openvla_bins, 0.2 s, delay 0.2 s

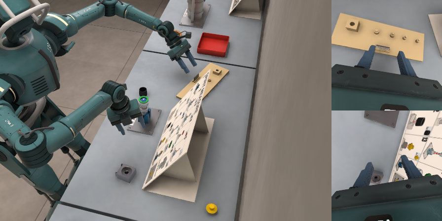R -121 63 1295, 23 59 77, 94 -33 -3, 68. L 116 -203 1654, 56 80 23, -58 57 -58, 54. Base. Camera 1092, 1 -71 -70

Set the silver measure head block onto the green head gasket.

123 163 123 114 82 96 157 128 128 128 128 128 128 125 128 128 128
